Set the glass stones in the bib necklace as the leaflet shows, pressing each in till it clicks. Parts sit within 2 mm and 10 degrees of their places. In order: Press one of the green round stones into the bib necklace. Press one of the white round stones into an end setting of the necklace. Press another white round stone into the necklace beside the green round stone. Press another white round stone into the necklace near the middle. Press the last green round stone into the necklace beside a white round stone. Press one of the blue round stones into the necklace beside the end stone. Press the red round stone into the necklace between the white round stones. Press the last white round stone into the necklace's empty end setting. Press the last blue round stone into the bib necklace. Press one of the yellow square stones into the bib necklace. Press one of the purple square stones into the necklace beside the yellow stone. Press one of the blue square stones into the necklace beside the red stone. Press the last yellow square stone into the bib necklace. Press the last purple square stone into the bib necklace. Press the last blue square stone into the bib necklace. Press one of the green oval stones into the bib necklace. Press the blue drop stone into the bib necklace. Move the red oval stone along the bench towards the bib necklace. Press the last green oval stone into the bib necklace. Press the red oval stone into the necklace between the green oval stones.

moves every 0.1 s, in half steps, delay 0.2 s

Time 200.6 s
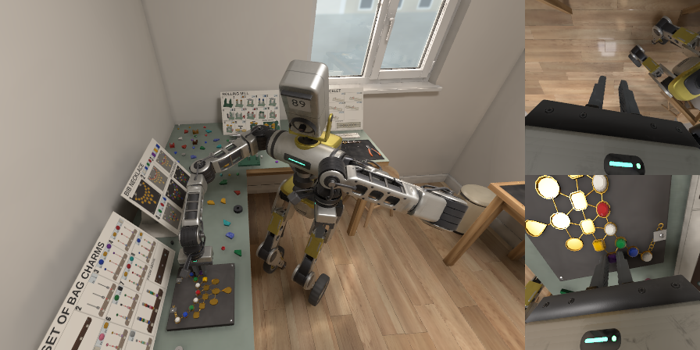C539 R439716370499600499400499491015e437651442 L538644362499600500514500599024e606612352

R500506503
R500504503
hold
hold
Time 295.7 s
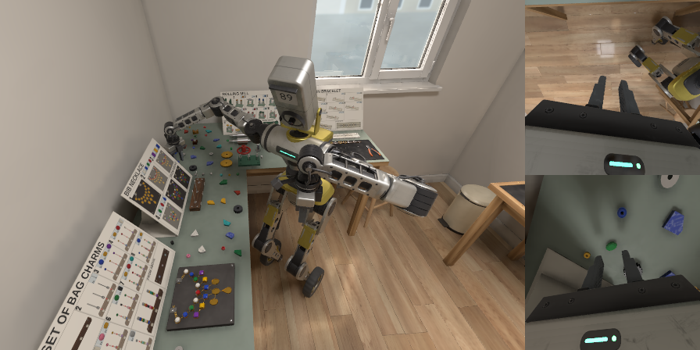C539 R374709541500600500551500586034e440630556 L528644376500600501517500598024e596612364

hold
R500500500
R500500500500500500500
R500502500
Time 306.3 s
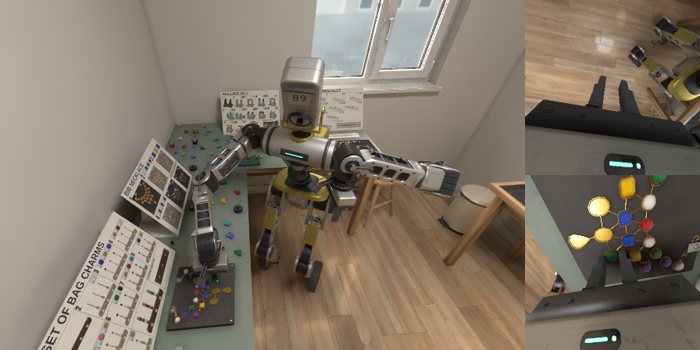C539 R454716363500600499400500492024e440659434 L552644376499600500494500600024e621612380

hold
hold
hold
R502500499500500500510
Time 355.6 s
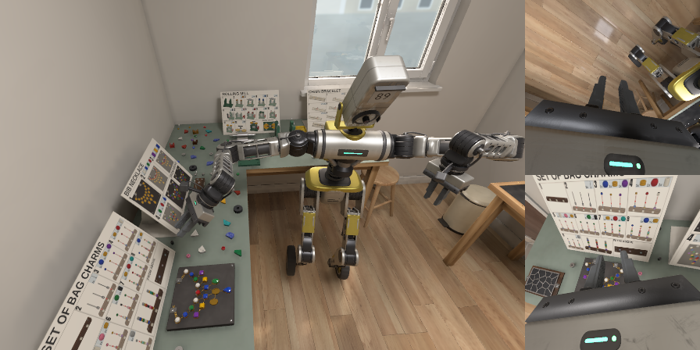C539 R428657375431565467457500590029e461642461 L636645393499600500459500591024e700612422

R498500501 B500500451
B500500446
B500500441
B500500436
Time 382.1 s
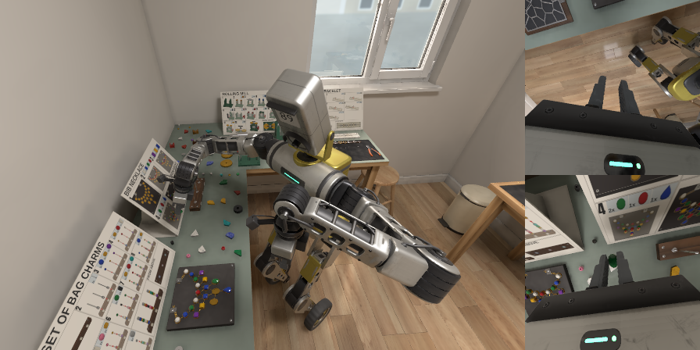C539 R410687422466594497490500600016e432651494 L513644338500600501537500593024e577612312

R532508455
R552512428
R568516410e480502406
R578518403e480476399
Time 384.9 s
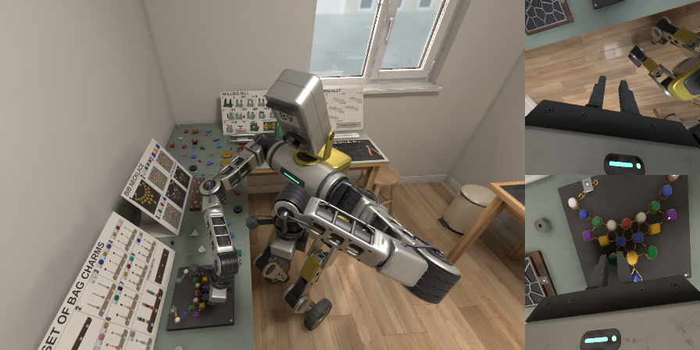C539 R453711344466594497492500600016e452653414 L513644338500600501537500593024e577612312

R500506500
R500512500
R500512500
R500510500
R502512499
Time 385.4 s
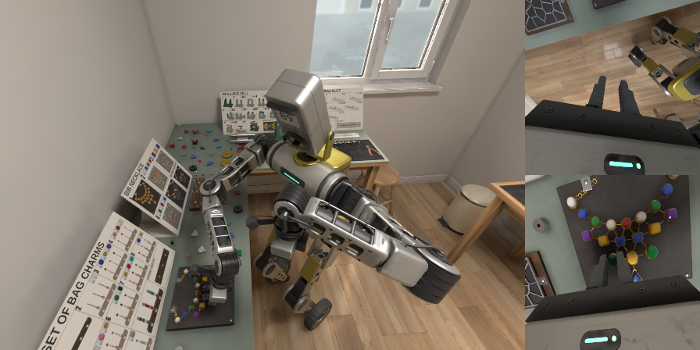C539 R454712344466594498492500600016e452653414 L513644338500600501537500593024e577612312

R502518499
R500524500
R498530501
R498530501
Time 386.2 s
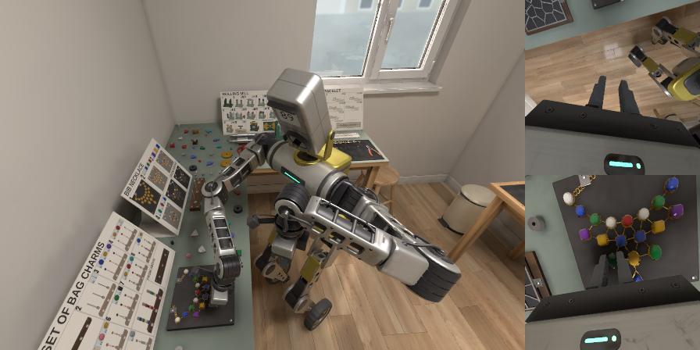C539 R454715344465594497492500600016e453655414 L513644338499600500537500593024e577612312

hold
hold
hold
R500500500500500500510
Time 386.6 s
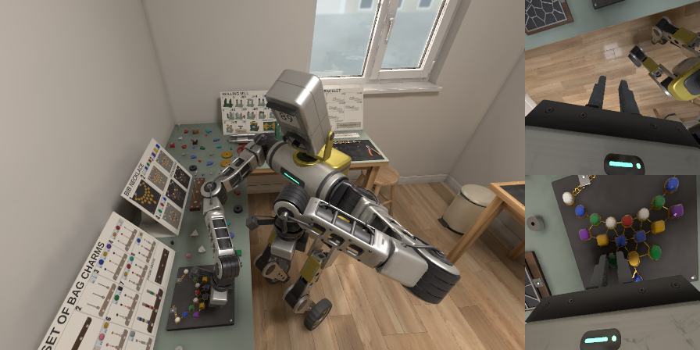C539 R454715344466594497492500600016e453655414 L513644338500600501537500593024e577612312

hold
hold
hold
R500498500
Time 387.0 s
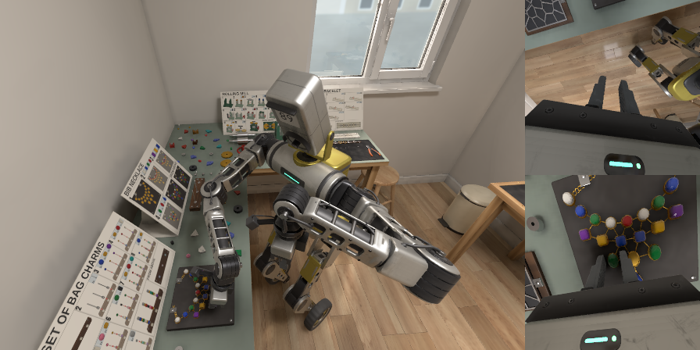C539 R454715344466594497492500600026e453655414 L513644338500600501537500593024e577612312

R500490500
R500482500499500498500
R502486499501500487500
R503496500501500474500
R503502500502500469500
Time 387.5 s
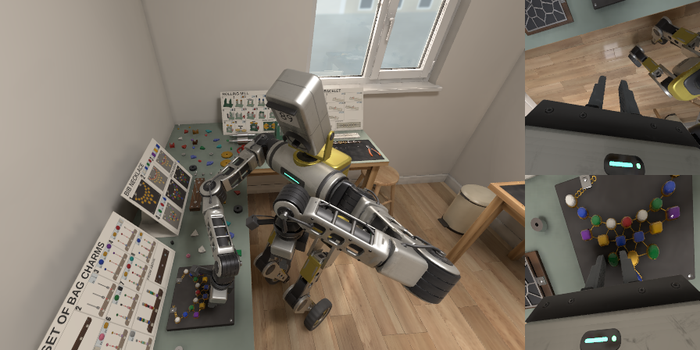C539 R454712344467594497492500600026e452654414 L513644338500600501537500593024e577612312

R503504500502500469500
R504502499502500469500
R504500499502500472500
R504500499502500482500
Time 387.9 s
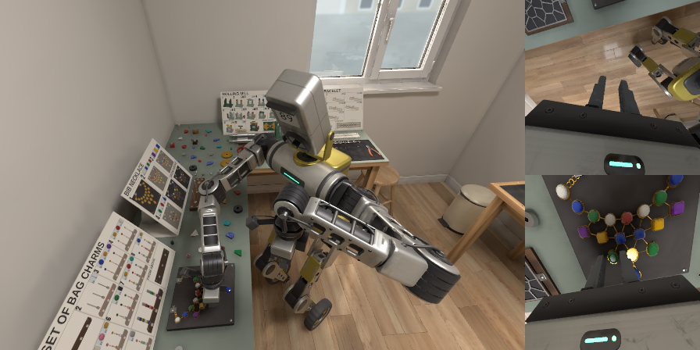C539 R454712344489599499492500600026e451655416 L513644338500600501537500593024e577612312

hold
hold
R500500500500500500500
hold
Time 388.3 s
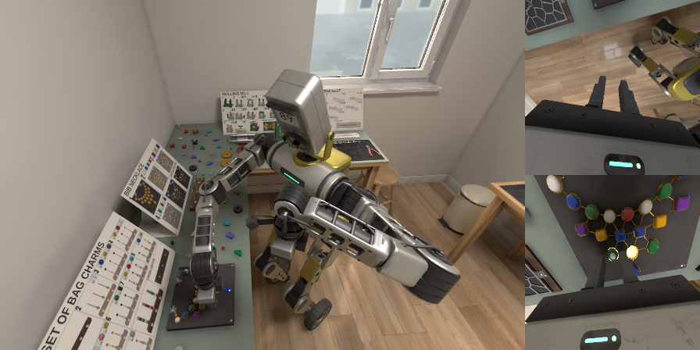C539 R455712344500600500492500600026e451655416 L513644338500600501537500593024e577612312

R498504501
R497508502
R497510502
R498510501
R500510500
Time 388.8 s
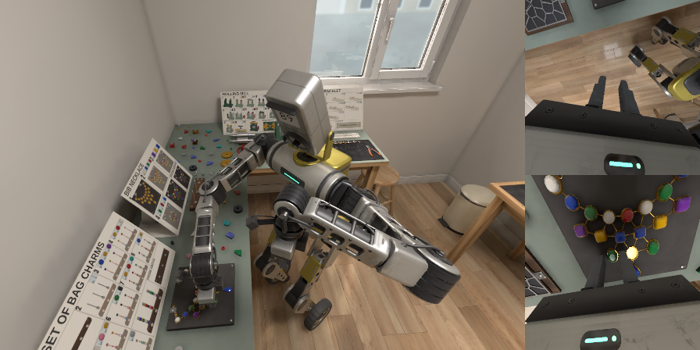C539 R455713344500600500492500600026e451656416 L513644338500600501537500593024e577612312

hold
hold
hold
R500502500500500500481
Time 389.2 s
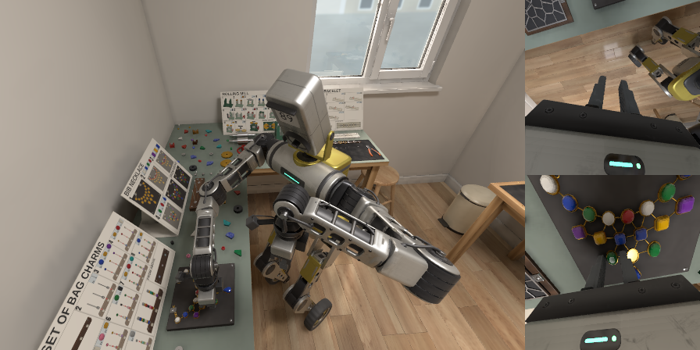C539 R455715344500600500492500600026e451656416 L513644338500600501537500593024e577612312

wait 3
R500498500
R500490500
R502484499
R502478499
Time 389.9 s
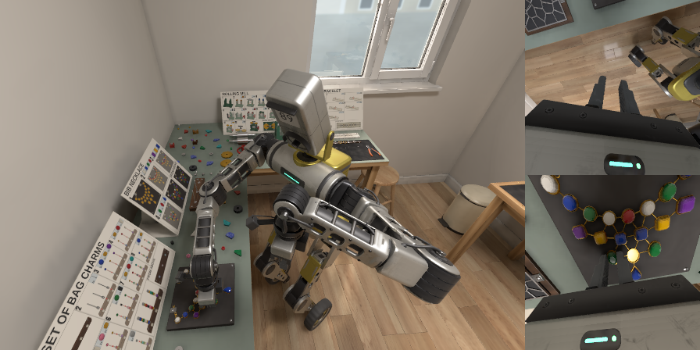C539 R455715344500600500492500600016e451656416 L513644338500600501537500593024e577612312

R503476498
hold
hold
hold
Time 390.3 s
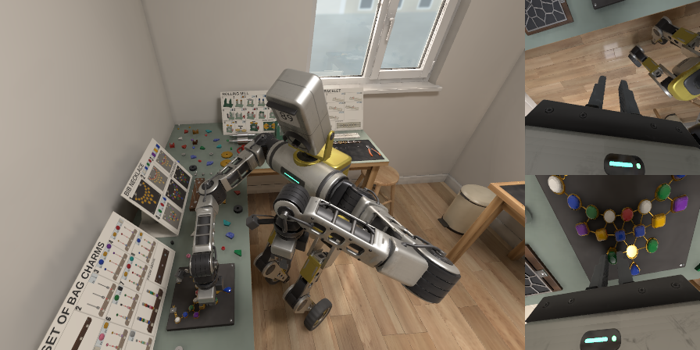C539 R455712344500600500492500600016e451655416 L513644338500600501537500593024e577612312

hold
hold
hold
R500502500
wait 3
R497504500
R496508501
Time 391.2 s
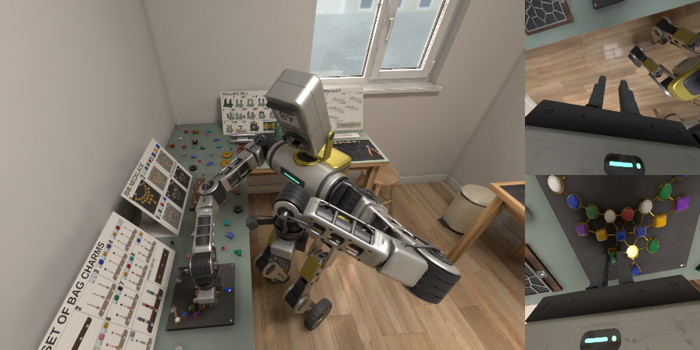C539 R455712343500600500492500600016e451655416 L513644338500600501537500593024e577612312

R497508502
R498508501
R500512500
R500518500
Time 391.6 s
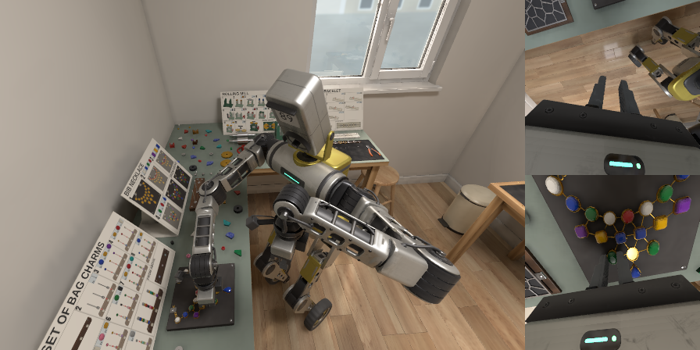C539 R454713344500600500492500600016e451656416 L513644338500600501537500593024e577612312

R497524500
R500534500
R497534500
R497528500
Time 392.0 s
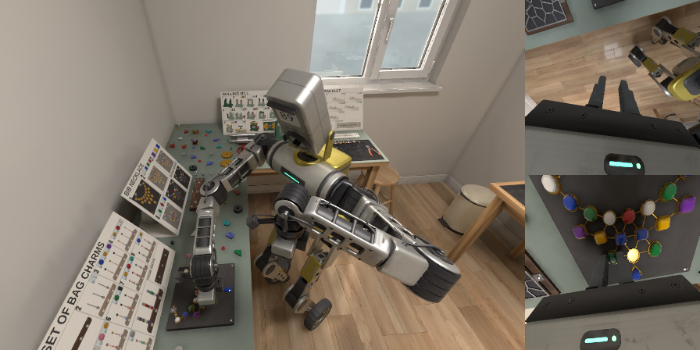C539 R455715344500600500492500600017e452656416 L513644338499600500537500593024e577612312

R497514500
R497500500
R497498500
hold
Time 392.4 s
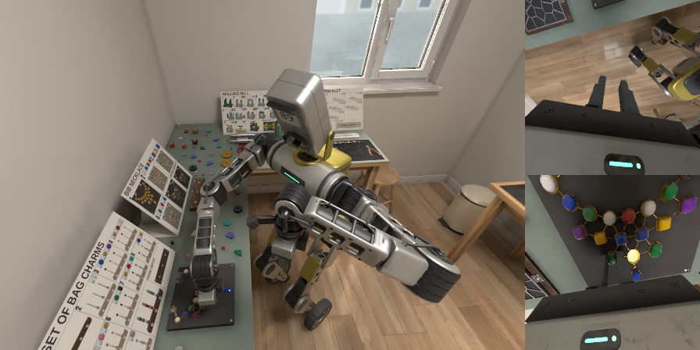C539 R455716344500600500492500600016e452657415 L513644338500600501537500593024e577612312

hold
hold
R500500500500500500510
hold
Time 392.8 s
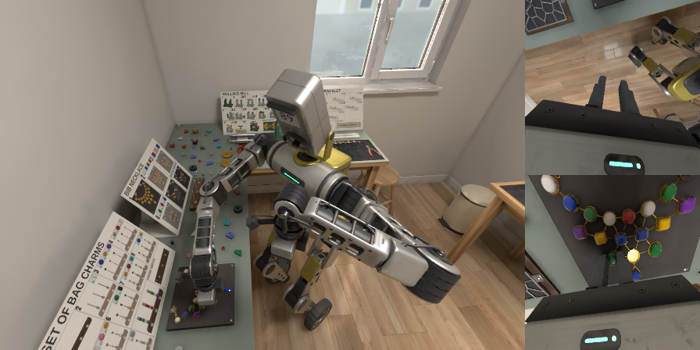C539 R455715344500600500492500600016e451656416 L513644338500600501537500593024e577612312

R500500500
hold
R500498500
R500490500
R500482500
R500486500
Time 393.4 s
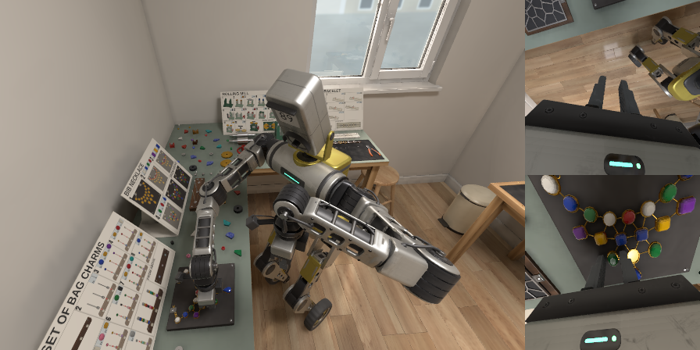C539 R454715344500600500492500600026e451656416 L513644338500600501537500593024e577612312

hold
hold
R500500500500500500474
hold
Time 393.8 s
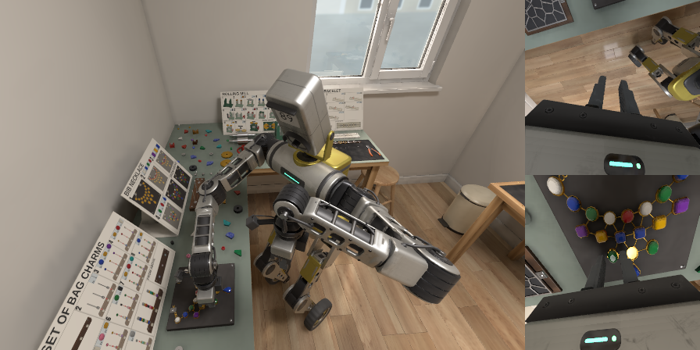C539 R454713344500600500492500600026e451655416 L513644338500600501537500593024e577612312

hold
hold
R500502500
R503508500
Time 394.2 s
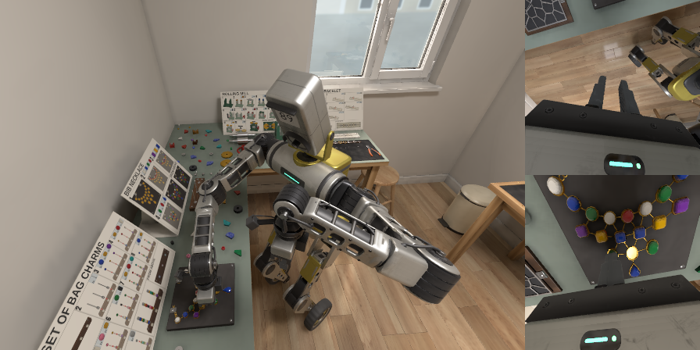C539 R454713344500600500492500600000e451655416 L513644338500600501537500593024e577612312

R504514499
R504520499
R503530500
R503540500
R503550500
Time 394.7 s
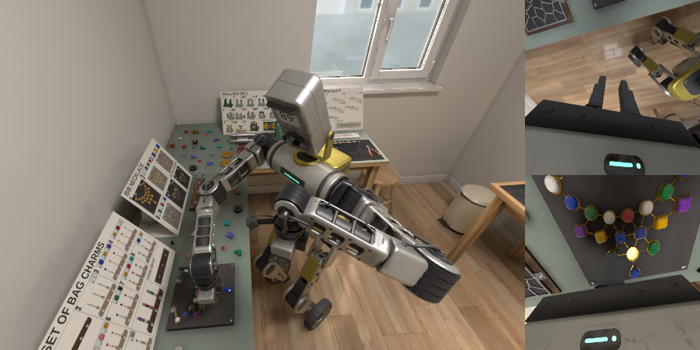C539 R455714344500600500492500600000e451656416 L513644338500600500537500593024e576612312

R503552500
R503548500
R504534499
R504518499
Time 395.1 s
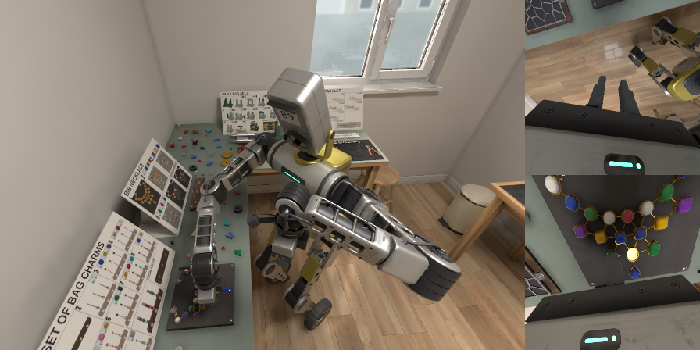C539 R455714344499600499492501600000e451656416 L513644339499600500537500593024e577612312

R504504499
R504494499
R504492499
hold
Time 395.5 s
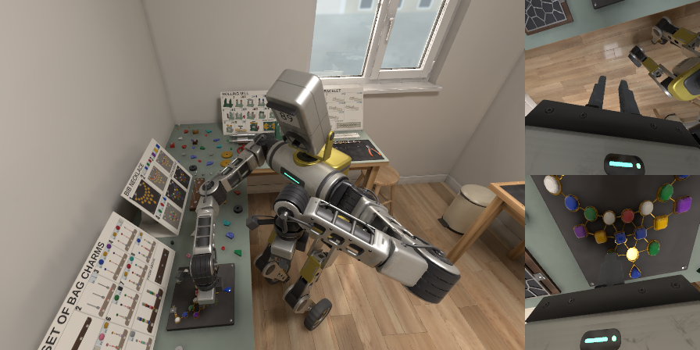C539 R455714344500600500492500600000e451656416 L513645338500600501537500593024e577612312

hold
hold
R500474500500500500526
R500446507500502500500
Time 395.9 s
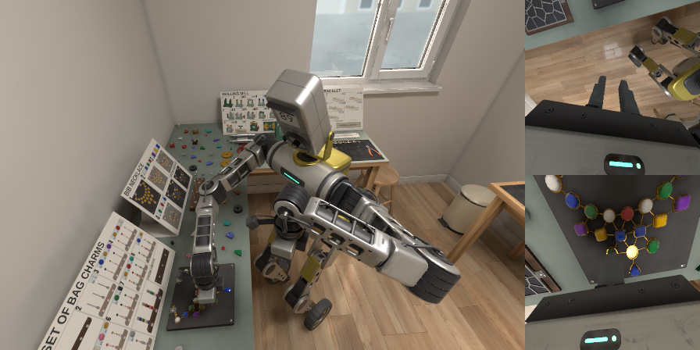C539 R455713344500600500492500600000e451655416 L513644338500600501537500593024e577612312

R497430541500506500500
R497436581500510500500
R496460611500512500500
R497484627502512499500
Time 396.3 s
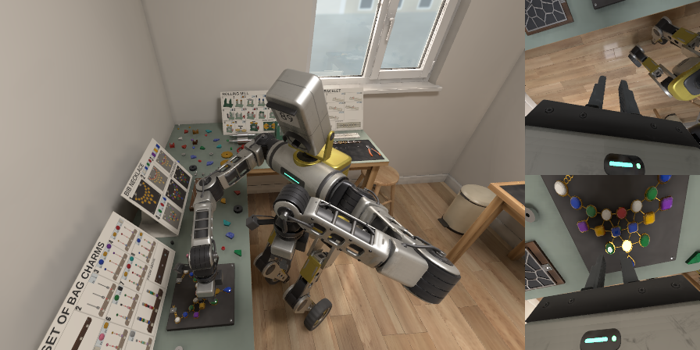C539 R455703347500600500494500600026e447652419 L513644338500600501537500593024e577612312

R499498633502510499500
R498500634502510499500
R498502634502512499500
R495502634502512499500
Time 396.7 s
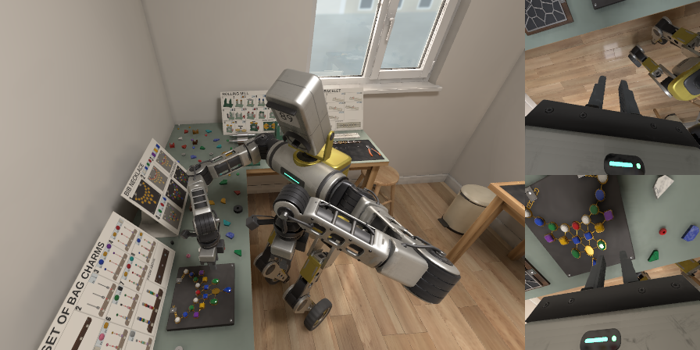C539 R454698372500600499502501600026e433653441 L513644338500600501537499593024e577612312

R488502631503510500500
R477502629502510499500
R457502622502512499500
R438502616502512499500
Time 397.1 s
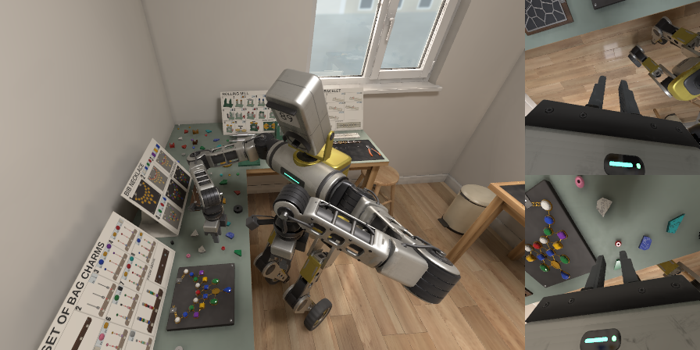C539 R453698400499600499510501600026e428654467 L513644338500600501537499593024e577612312

R430502612502512499500
R429500610502510499500
R435500613502510499500
R444500618501512502500
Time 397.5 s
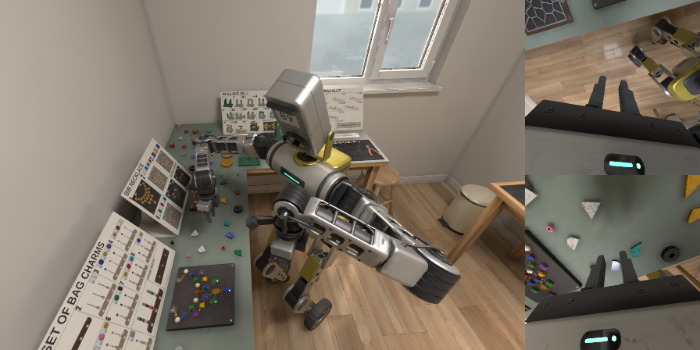C539 R441698424500600499519501598026e433650496 L513644338500600501537499593024e577612312

R458502623501512502500
R467500626500510500500
R481500629500510500500
R493500631501512502500e603440569
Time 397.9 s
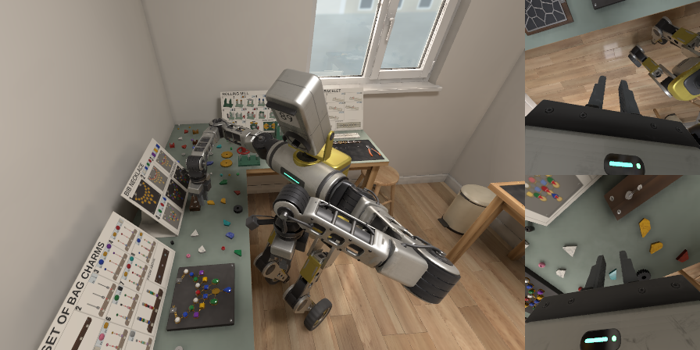C539 R429698449500600500526500596026e447640519 L513644338500600501537500593024e577612312

R507500630503512500500e608444558
R514498630500512500500e610450544
R509500629500512500500e602456533
R497500630500512500500e582468518
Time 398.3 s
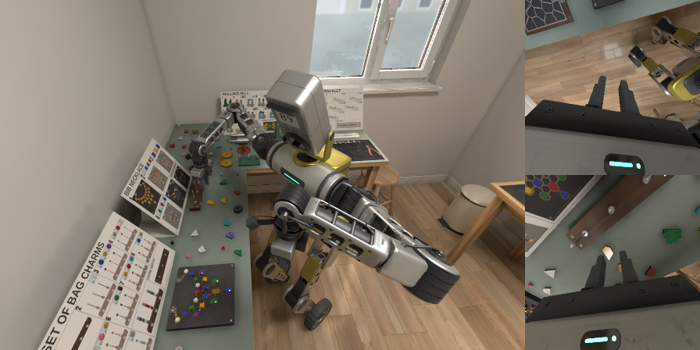C539 R427698477500600500534500594026e468627534 L513644338500600501537499593024e576612312

R477500627502510499500e554482510
R460500622502510499500e526496506
R447500619502510499500e501504502
R440500616500510500500e484510499
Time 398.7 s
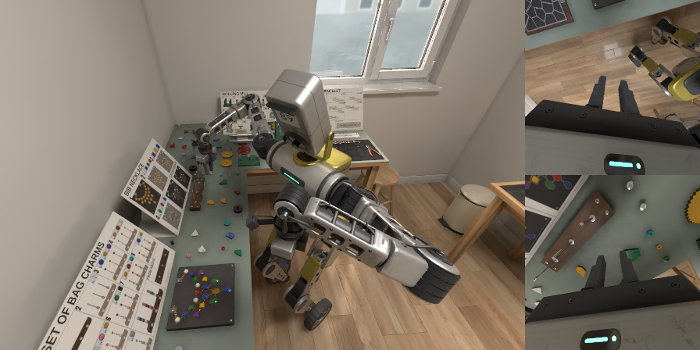C539 R427698504500600499542501591026e486620539 L513644338500600501537500593024e577612312

R438500613500510500500e470518497
R437500614501512502500e459524495
R437502614503512500500
R440508612503510500500
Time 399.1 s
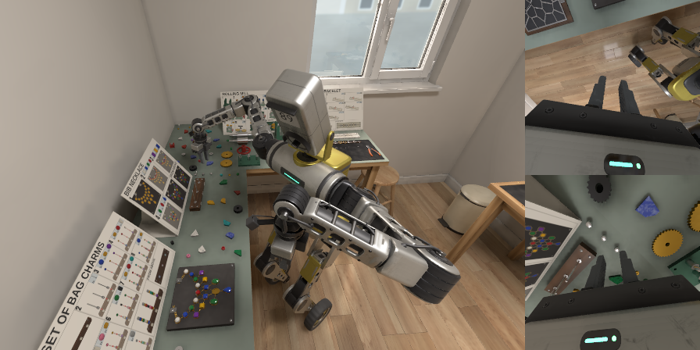C539 R415698529500600499549501587026e483623539 L513644338500600501537500593024e577612312

R445524598501510502500
R452540581500510500500
R470550548
R487550517503504500500
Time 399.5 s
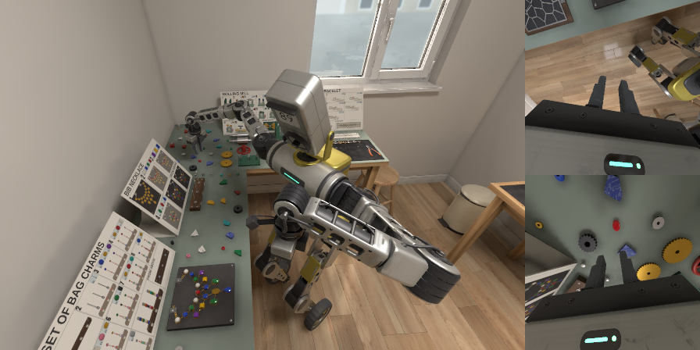C539 R402700552500600499556501583026e471629536 L513644338500600501537500593024e577612312

R497532500
hold
R499502498
hold
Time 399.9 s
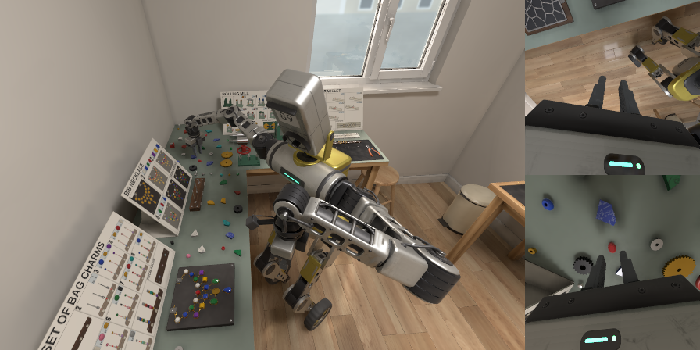C539 R399709559500600500559500581026e462633532 L513644338500600501537500593024e577612312

R500502500
R500512497
R500524497
R500538497
R502546499500502500500
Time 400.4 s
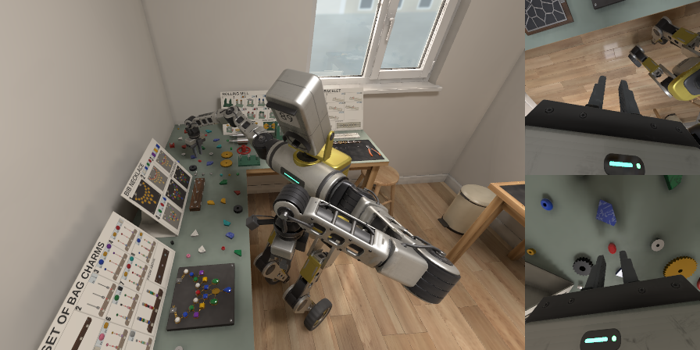C539 R399710559500600500559500581026e462634532 L513644338500600501537500593024e577612312

R502540499
R500526500
R500512500
hold
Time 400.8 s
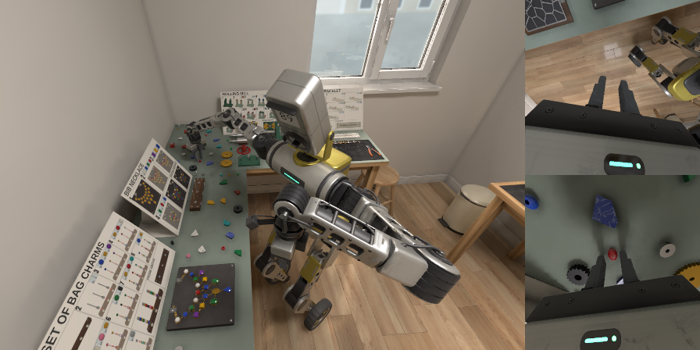C539 R399719558500600500560500580026e459636530 L513644338500600501537500593024e577612312

R501500502
hold
R501500502500500500481
R500500500
hold
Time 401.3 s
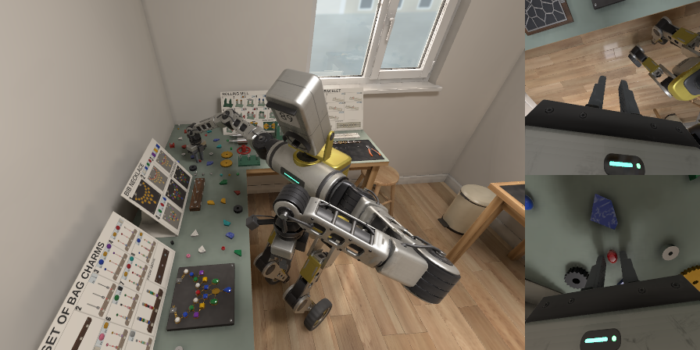C539 R399720558500600500560500580026e459636530 L513644338500600501537500593024e577612312

hold
R500496500
R500474500500498500500
R502446496
R510416483500494500500e549472527
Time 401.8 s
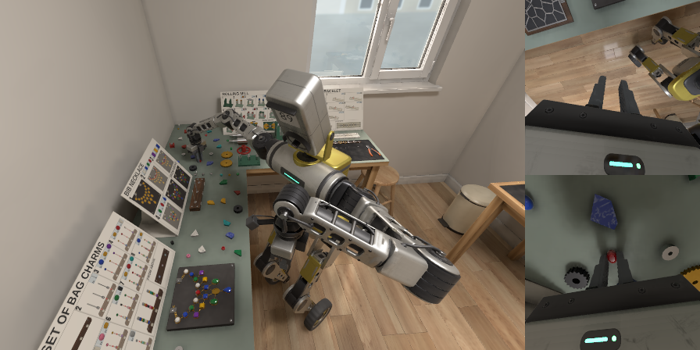C539 R399720558500600500559500580016e459636530 L513644338500600501537500593024e577612312

R520400466500490500500e562466532
R535422438500490500500e568464530
R548456412499490498500e568464523
R556482396499490498500e562470517
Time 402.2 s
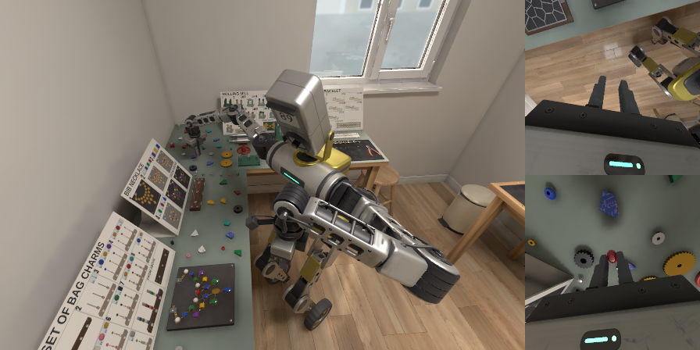C539 R401704555500600500556500583016e468631535 L513644338500600501537500593024e576612312

R560494388497488500500
R564500383497488500500
R566504382499490498500
R563504381499490498500e524488503
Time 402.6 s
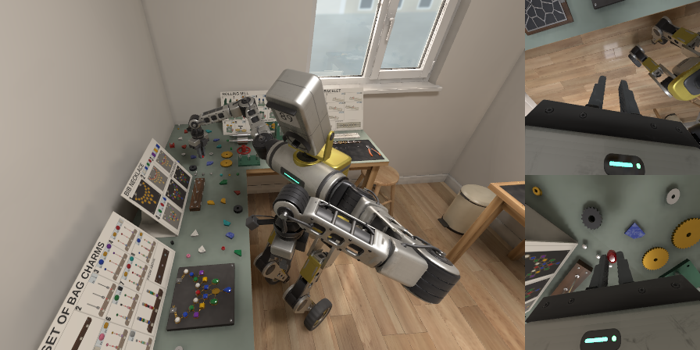C539 R412698535499600501549500587016e482623539 L513644338500600501537500593024e576612312

R560502381497488500500e514498502
R548502377496488498500
R535502374498490497500
R513502370499490498500
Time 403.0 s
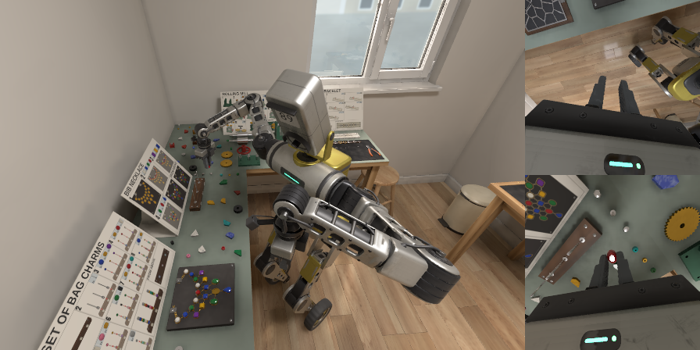C539 R425698510499600501542500591016e487620540 L513644338500600501537500593024e576612312

R494502371499488498500
R487502369499488498500
R490502369500490500500
R502500368498490501500
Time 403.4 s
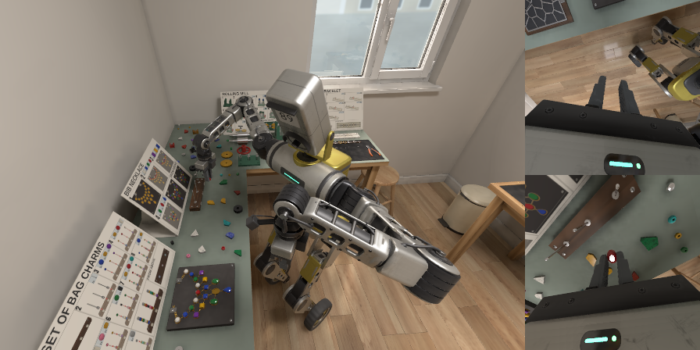C539 R429698483500600500534500594016e473624536 L513644338500600501537500593024e576612312

R513500370498488501500
R525500374500488500500
R537500376500488500500e415556406
R549500379499490498500e427548397
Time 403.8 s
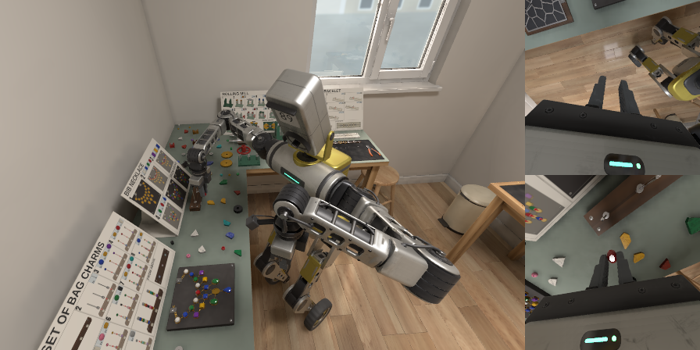C539 R429698456500600500527500596016e451637524 L513644338500600500537500593024e577612312

R557498383497490500500
R569500390499488498500
R574500393500488500500
R566500389500488500500
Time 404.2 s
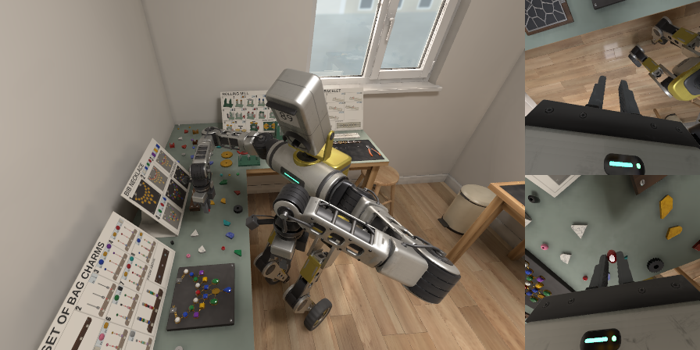C539 R438698430500600500519500598016e435648502 L513644338500600501537500593024e577612312

R553500381500488500500
R535500374497488500500e494510361
R521500372497490500500
R511498371497488500500
